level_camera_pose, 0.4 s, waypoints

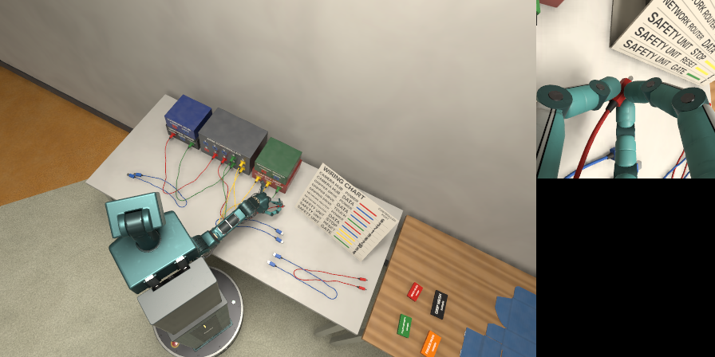R 175 1563 680, 82 56 14, 42 -41 -81, 8, tips 0 -14 152, 7 4 149, -13 8 152. Base. Camera 2449, 7 88 47, 100 -8 0
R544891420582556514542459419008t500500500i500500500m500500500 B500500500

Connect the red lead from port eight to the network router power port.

R533882427575555537563459434000t500509496i494497497m512493494
